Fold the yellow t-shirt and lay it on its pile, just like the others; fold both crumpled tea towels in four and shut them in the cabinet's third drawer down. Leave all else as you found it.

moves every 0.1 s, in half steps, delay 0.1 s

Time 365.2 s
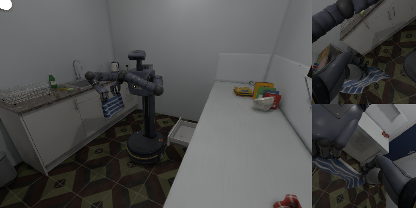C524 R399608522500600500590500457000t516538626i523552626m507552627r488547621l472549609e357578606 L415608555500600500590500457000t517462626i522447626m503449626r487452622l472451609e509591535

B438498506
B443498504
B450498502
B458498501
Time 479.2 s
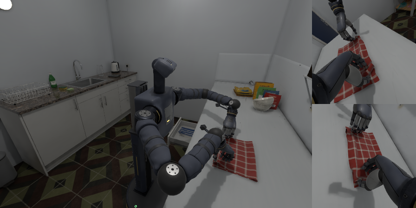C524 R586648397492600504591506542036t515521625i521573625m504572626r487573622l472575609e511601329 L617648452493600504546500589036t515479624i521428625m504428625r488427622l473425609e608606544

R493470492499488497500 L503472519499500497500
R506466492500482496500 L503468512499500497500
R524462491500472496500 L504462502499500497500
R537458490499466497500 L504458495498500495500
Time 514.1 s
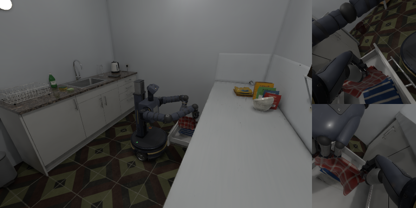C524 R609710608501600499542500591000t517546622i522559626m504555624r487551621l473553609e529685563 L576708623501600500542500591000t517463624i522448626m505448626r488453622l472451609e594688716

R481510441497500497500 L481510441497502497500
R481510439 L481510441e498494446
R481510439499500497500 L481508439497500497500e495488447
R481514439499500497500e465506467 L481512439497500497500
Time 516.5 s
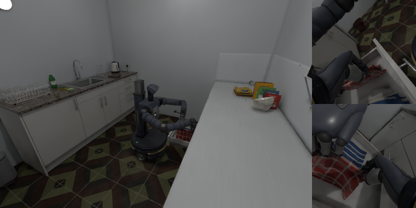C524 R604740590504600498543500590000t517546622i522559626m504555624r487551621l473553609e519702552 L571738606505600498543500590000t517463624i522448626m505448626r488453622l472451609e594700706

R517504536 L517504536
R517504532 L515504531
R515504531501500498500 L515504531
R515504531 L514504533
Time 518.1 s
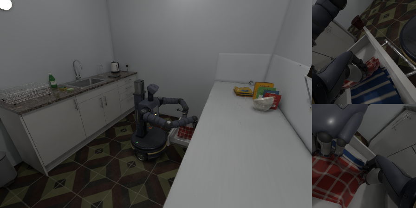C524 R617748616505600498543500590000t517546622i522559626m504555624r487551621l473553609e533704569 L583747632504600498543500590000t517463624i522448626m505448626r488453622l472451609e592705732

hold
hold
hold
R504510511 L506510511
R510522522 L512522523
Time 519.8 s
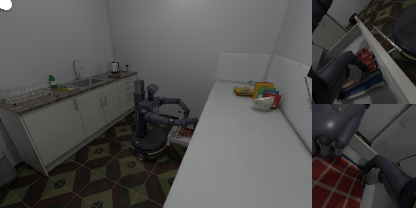C524 R624765633502600499543500590000t517546622i522559626m504555624r487551621l473553609e541709589 L591763648502600499543500590000t517463624i522448626m505448626r488453622l472451609e586711746

R505506504 L502510505501500503500
R504504506502500501500 L503506503502500501500
L501504503
R500502500
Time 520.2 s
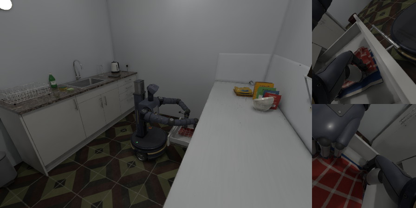C524 R625766634500600501543499590000t517546622i522559626m504555624r487551621l473553609e541710592 L591765649500600500543500590000t517463624i522448626m505448626r488453622l472451609e585712746

hold
hold
hold
R500498500499500502500t502521489i498482493 L500498500i497520491
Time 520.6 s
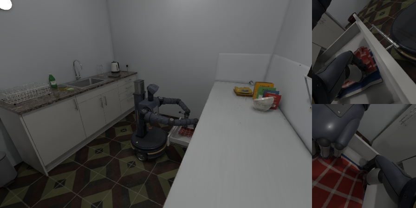C524 R625766634500600501543499590000t517546622i522559626m504555624r487551621l473553609e541710592 L591765649500600500543500590000t517463624i522448626m505448626r488453622l472451609e585712746

R501496503t501510495i499490496m501500499r500506501l499506501 L502496501t501480492i498510496m500502498r499493501l499494501
R501496503t499490501i499503499m500510501r500515501l499513501 Lt499500498i499491500m499490499r499482502l499486501
Rt499477502i500511499m500515501r500519501l499518500 Lt498513500i499483500m499482500r499481500l500479500
Rt499474503i500513500m500516501r501513499l500511500 Lt498517501i500482500m500483500r501487499l500486500
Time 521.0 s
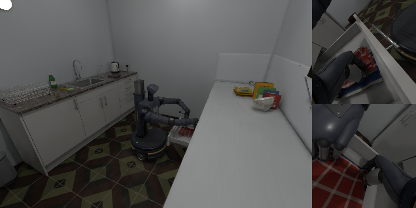C524 R625766634500600500543500590009t516539622i521562625m504563625r487564622l472565610e542709593 L591765650500600500543500590008t516463623i521441626m504439625r487438623l471438610e585712746

Rt499482502i500510501m500509501r500508499l501509499 Li500487499r501492498l500490499
Rt499493501 Lt500506500i500495499m500497500r501495499l501495499
R500496500t500499500i499500500r500502500 L500496500r500496500
R500484500t500501500i500499500l500501500 L499484502t500499500
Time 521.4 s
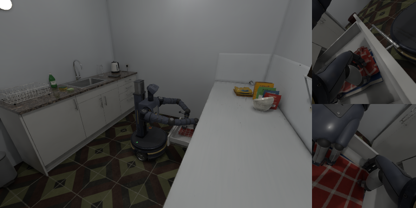C524 R625765634500600500543500590036t515521624i521572626m504572626r487572621l473574609e542709593 L592765650500600500543500590033t515477624i521429625m504429625r488430621l472427609e585712746

R499472502 L499472502i500501500
R499466502 L499466502
R500468500 L501466503e503480503
R502468501 L502466501
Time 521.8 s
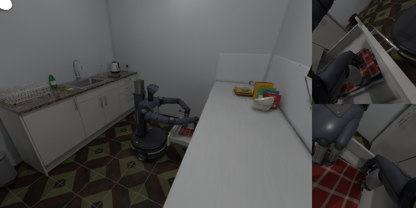C524 R625760634500600500543500590034t515522624i521571626m504572626r488572621l472574609e542707592 L591759650500600500543500590032t515477625i521430625m504429625r488429622l472427609e586710747

R500464500 L498464499
R495454498 L494456495
R491446491 L490448493
R487440490e491466467 L489444491
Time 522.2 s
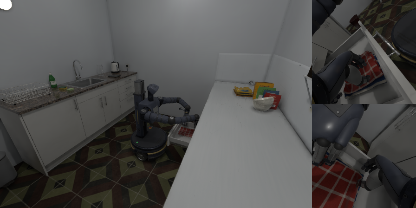C524 R624750634500600500543500590034t515522624i521571626m504572626r488572621l472574609e541702588 L591749649500600500543500590032t515477625i521430625m504429625r488429622l472427609e587705746

R487440490 L489444491
R489442491 L487442490
R489442491e494466480 L487444490
R487442490e492462479 L489444491e505486494
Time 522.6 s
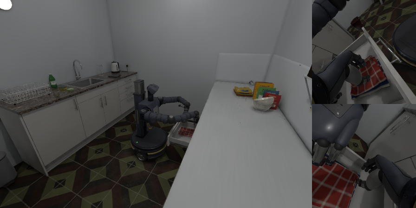C524 R622737632500600500543500590034t515522624i521571626m504572626r488572621l472574609e540695583 L588737647500600500543500590032t515477625i521430625m504429625r488429622l472427609e588701744

R488446492 L489448491e506472492
R493468497500500500500 L494472495e504480495
L499490497
hold
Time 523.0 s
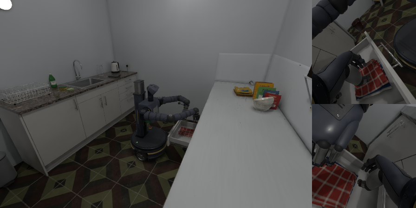C524 R620730630500600500543500590034t515522624i521571626m504572626r488572621l472574609e539691581 L586730646500600500543500590032t515477625i521430625m504429625r488429622l472427609e589698743

hold
R500500500
hold
R500496500 L500496500
R500486500e500486500 L500486500e501486503
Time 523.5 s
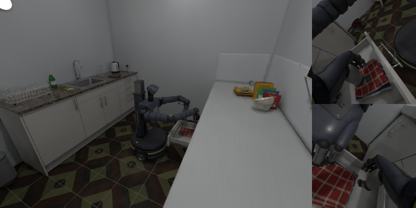C524 R620729630500600500543500590034t515522624i521571626m504572626r488572621l472574609e539691581 L587729646500600500543500590032t515477625i521430625m504429625r488429622l472427609e589697743

R500472500e499472497 L500472500e499472502
R500460500e499458497 L500460500e499460502
R498450499e500452500 L497452501e499454502
R500448500e500456500 L500448500e501456498
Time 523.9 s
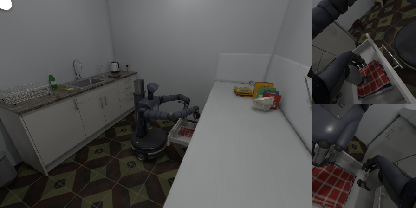C524 R620722630500600500543500590034t515522624i521571626m504572626r488572621l472574609e539685581 L587722646500600500543500590032t515477625i521430625m504429625r488429622l472427609e589692743

R500450500e500458500 L500450500e501458498
R500456500e500456500 L500456500e500456500
R500456500e500454500 L498458499e500454500
R500454500e500454500 L500454500e500454500
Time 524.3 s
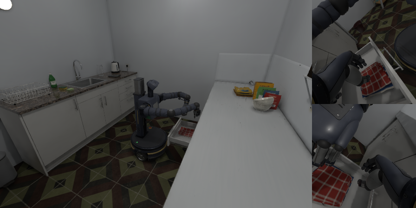C524 R620712630500600500543500590034t515522624i521571626m504572626r488572621l472574609e539676581 L587712646500600500543500590032t515477625i521430625m504429625r488429622l472427609e589682742

R500454500e498454499 L500454500e500454500
R500454500e499454497 L500454500e500454500
R500454500e499456497 L500456500e500454500
R500456500e499456497 L500456500e500456500
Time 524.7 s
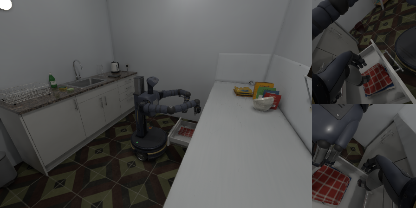C524 R620700630500600500543500590034t515522624i521571626m504572626r488572621l472574609e539663581 L587701646500600500543500590032t515477625i521430625m504429625r488429622l472427609e589670742

R498462499e499458497 L500460500e499458502
R500472500e499466497 L500472500e501466503
R500486500 L500486500e500478500
hold
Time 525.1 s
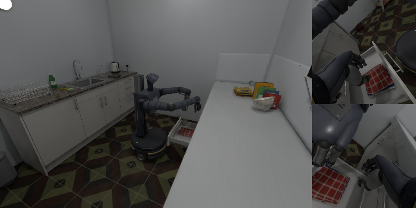C524 R620694630500600500543500590034t515522624i521571626m504572626r488572621l472574609e539656581 L586695646500600500543500590032t515477625i521430625m504429625r488429622l472427609e589662743

L500498500
hold
hold
R482500486500502500500t500499500i500501500m500501500r500501500l500501500 L501528522497492501500t500502500i500498500m500499500r500499500l500499500
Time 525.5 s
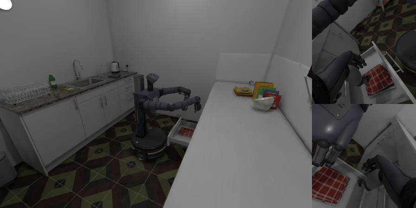C524 R620694630500600500543500590034t515522624i521571626m504572626r488572621l472574609e539656581 L586695646500600500543500590032t515477625i521430625m504429625r488429622l472427609e589662743

R466500469500504500500t500490500i500510500m500509500r500510500l501507500 L502556545495484502500t500510500i500490500m500490500r500490500l501492500
R457500463500504500500t500482500i500518500m500517500r500518500l501515500 L499568556495480502500t500518500i500482500m500482500r500482500l500482500
R457498465500504500500r500515500l500514500e464496438 L500566555496480500500t500524500i500476500m500480501r500482501l500477497
R459498464r500509500 L502568554497480501500t500526498i500474499m500475500r500475500l499479493
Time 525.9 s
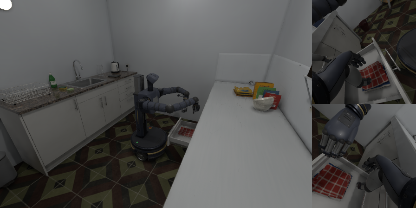C524 R612695623500600500545500589064t515508625i521587626m504586626r488587622l473588609e533657568 L587708656500600497531503595065t515493625i521412626m504413626r487413622l472409609e581667757

R459498464500504500500 L502568554497480503500t500519498m500480500r500481500l500489495
R458500466l500502499 L500568555495480502500r500486499l500493496
R459500464502504501500 L500566555496482500500i500498499r500495499l500495497
R459498464 L500566553496482500500t500501500
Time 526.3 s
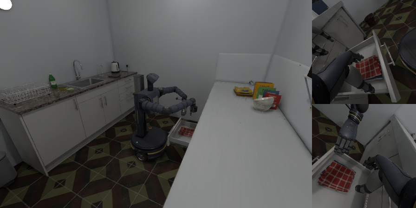C524 R603694616500600500548500588070t515504624i521589626m504589626r487590622l473589609e525658557 L587723668499600493516507598096t515512623i521395624m504394626r487393622l473399604e571669770

R459498464500504500500 L499566552495480502500l499496498
R459500464499504502500e462492463 L477552551491478500500
R459500464499504502500 L454536549486478498500
R459498464 L441528548483478499500
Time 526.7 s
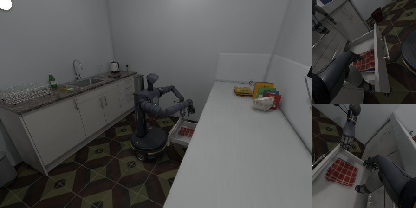C524 R595695609500600500550500587070t515504624i521589626m504589626r487590622l473588609e518657550 L584734678500599488503512599096t515512623i521398625m504393626r487393622l472396603e563669778

R458498466500504500500 L439528547483478499500
R459500464 L439530547483478499500
R461500465500504500500 L443526544483478499500
R468500473 L456520535487482499500
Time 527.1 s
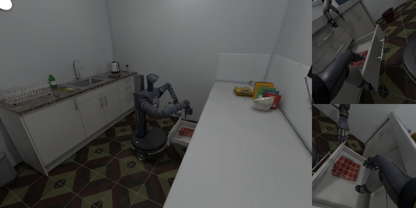C524 R585694600501600500553500585070t515504624i521589626m504589626r487590622l473588609e506658541 L569740689505596474484527595096t515512623i521398625m504393626r487393622l472396602e545658788

R480500482 L472516527492488499500
R484500486 L478514521494492499500
R484498486499502502500e481490489 L479512521491492500500e428534524
R481496485e478478486 L477510516489490500500e430534519
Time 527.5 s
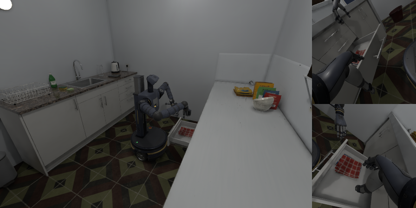C524 R582695597500600500553500585070t515504624i521589626m504589626r488590622l473588609e503661539 L564743693508595471477531593096t515512623i521398625m504393626r487393622l472396602e538658791

R473496477500502500500e468488483 L475536502494480499500e476536505
R466506469502504501500 L475566487497470501500e555528485
R462504463 L478566481500466500500e616516462
R459500464500504500500 L479552479497466501500
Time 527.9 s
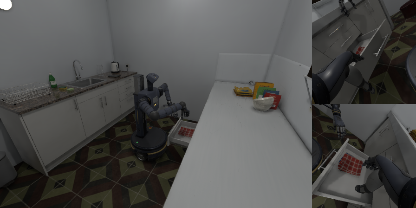C524 R574694591500600500556500583070t515504624i521589626m504589626r487590622l473588609e493658535 L560752692514594469460534585096t515512623i521398625m504393626r487393622l472396602e543664789

R458498466 L482550481500466500500
R458498466500504500500 L487548481501468498500e604564424
R459500464 L500534480501478498500e558554449
R459500464500504500500 L515516481500488500500e521530477
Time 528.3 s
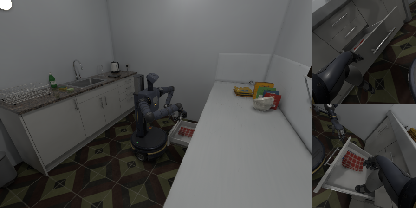C524 R565694583500600500558500582070t515504624i521589626m504589626r488590622l473588609e482659531 L558761688520594472443534574096t515512623i521398625m504393626r487393622l472396602e564674775

R458498466 L523504482500494500500e504516491
R462500468499504502500 L523504484501496498500e502514495
R477500479 L514502489
hold
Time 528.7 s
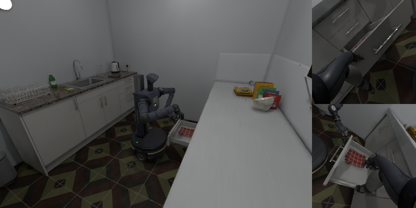C524 R558694577500600500560500580070t515504624i521589626m504589626r487590622l473588609e473660530 L562762685522594473440534573096t515512623i521398625m504393626r487393622l472396602e565677774

hold
hold
L510500493498496499500
L519502487496492498500e501516494
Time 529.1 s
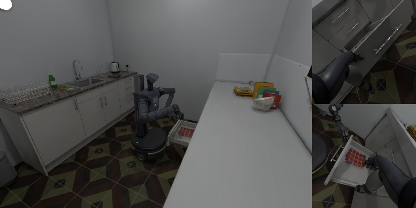C524 R558694577500600500560500580070t515504624i521589626m504589626r487590622l473588609e473659530 L562762684522594473440535572096t515512623i521398625m504393626r487393622l472396602e565677774

R500500500 L523504484497490497500e499524493
L528504482497490497500e501522492
L537504477495492496500r498496499
L547504473494492495500r498495499
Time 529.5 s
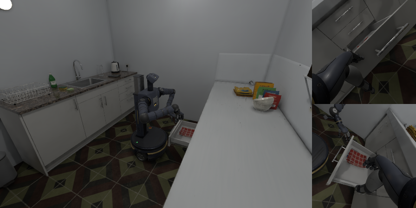C524 R558694577500600500560500580070t515504624i521589626m504589626r488590622l473588609e473659530 L567763681526592472436538567096t515512623i521398625m504393626r489397622l472396602e565681772

L553506471494492493500r498494499
L553504471494494493500m500500499r497493498
L553504471494494493500r497493498
L553504471494492493500r497493498
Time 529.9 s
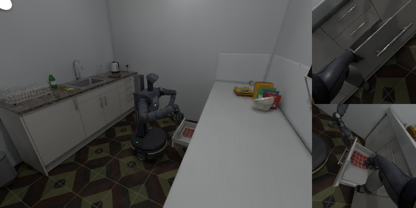C524 R558694577500600500560500580070t515504624i521589626m504589626r488590622l473588609e473659530 L579764674532589469435545562096t515512623i521398625m504394625r488396622l472396602e570686766

L554504472494492493500r497492498
L554504472494494493500r497492498
L554502472494494493500r497492498
L553502471494492493500r497492497
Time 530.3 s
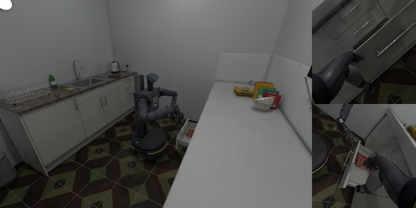C524 R558694577500600500560500580070t515504624i521589626m504589626r488590622l473588609e473659530 L589765668538587467435550557096t515512623i521398625m504394625r488395622l472396602e573689761

L553502471494492493500r497492497e519512467
L553502471494492493500
L554502472493492492500r498492497
L553502471493492492500
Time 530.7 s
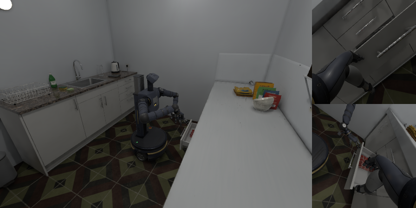C524 R558694577500600500560500580070t515504624i521589626m504589626r488590622l473588609e473660530 L600766662544583466434556551096t515512623i521398625m504394625r487394622l472396602e576692754

L552502473494494493500r498491498
L549502474497494492500r499492498
L548500476497494492500
L548500476494496493500
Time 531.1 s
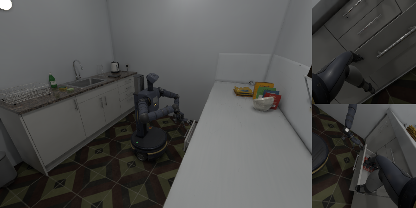C524 R558694577500600500560500580070t515504624i521589626m504589626r487590622l473588609e473659530 L608766657549580465435560546096t515512623i521398625m504394625r486392622l472396602e577695750

L548502476494496493500e512508468
L547502473495496491500e512508464
L547502473497496492500r499494498
L548502476496496494500
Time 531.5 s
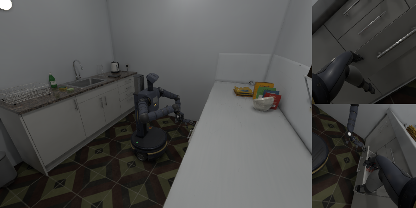C524 R558694577500600500560500580070t515504624i521589626m504589626r488590622l473588609e473659530 L619767651555576464437565542096t515512623i521398625m504394625r487392621l472396602e580698742

L548502476494496493500r500494498
L547502473495494491500
L546502475497494492500r500495498
L546500475496496494500
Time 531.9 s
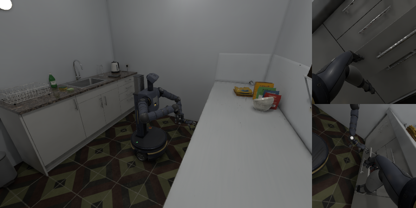C524 R558694577500600500560500580070t515504624i521589626m504589626r487590622l473588609e473659530 L629768645560572464439570537096t515512623i521398625m504394625r487392621l472396602e580701735

L546500475496496494500e506508461
L546502475496496494500e505508459
L538502480496498494500e504508467
L529500484498498495500m500499501
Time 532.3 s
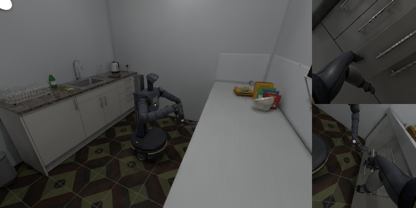C524 R558694577500600500560500580070t515504624i521589626m504589626r487590622l473588609e473659530 L638769641564568463441574533096t515512623i521398625m504394625r487391621l472396602e581703727

L525500487498498495500r500497499
L525500487
L525500489499500497500r500498499
L523500488497500497500
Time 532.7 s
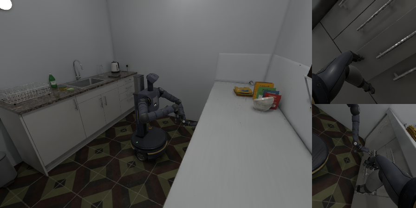C524 R558694577500600500560500580070t515504624i521589626m504589626r487590622l473588609e473659530 L643769638566565463443576531096t515512623i521398625m504395626r487391621l472396602e581705723

L515500491m500498499r500499500
L506500496m500497499
Lr500500501
Lr500501501
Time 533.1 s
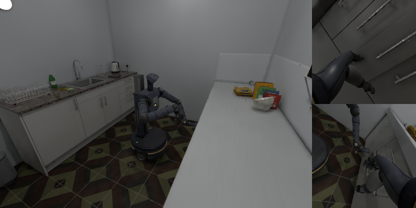C524 R558694577500600500560500580070t515504624i521589626m504589626r487590622l473588609e473659530 L644769637567564463444577530096t515512623i521398625m504394625r487391621l472396602e581705721

L503500499502500501500m501497500
L508502497r500501500
L514502493r500502500
L518502490
L518502490m500497499
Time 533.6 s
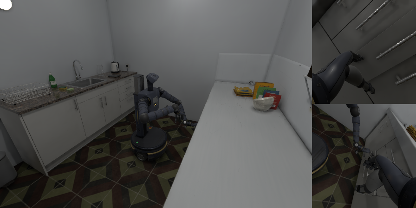C524 R558694577500600500560500580070t515504624i521589626m504589626r487590622l473588609e473659530 L647769636568564463444577530096t515512623i521398625m504394625r487393621l472396602e581706719

L514500493
L511500496
L506500496500500500500m500501500
L506500496m500502501
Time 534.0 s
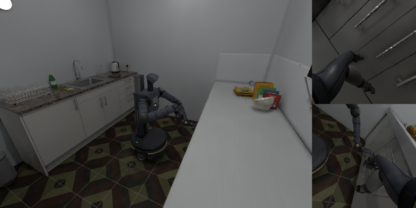C524 R558694577500600500560500580070t515504624i521589626m504589626r487590622l473588609e473659530 L649769635567564463444577530096t515512623i521398625m504392624r487393621l472396602e581706717

L508500497
L507500499
hold
L501500498
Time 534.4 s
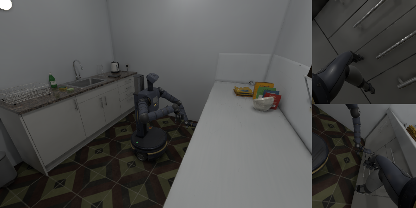C524 R558694577500600500560500580070t515504624i521589626m504589626r488590622l473588609e473659530 L650769634567564463444577530096t515512623i521398625m504393625r487393621l472396602e581706716

hold
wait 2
L502500501
L503500499
hold
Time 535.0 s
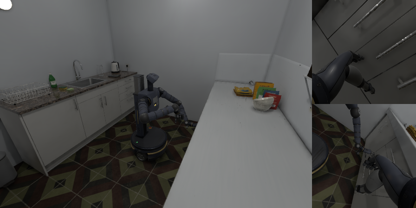C524 R558694577500600500560500580070t515504624i521589626m504589626r487590622l473588609e473659530 L650769634567564463444577530096t515512623i521398625m504393625r487393621l472396602e581706716

L503498497
hold
hold
hold
